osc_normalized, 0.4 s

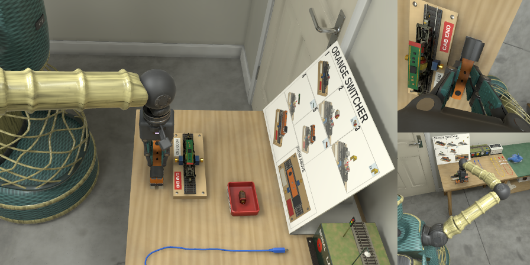R 699 -419 865, 0 1 -100, -98 -22 0, 22. Camera 871 -1079 1715, -7 67 -74, 98 18 7

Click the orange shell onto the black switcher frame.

[0.101, 0.023, 0.327, 0.000, 0.000, 0.000, 0.98]
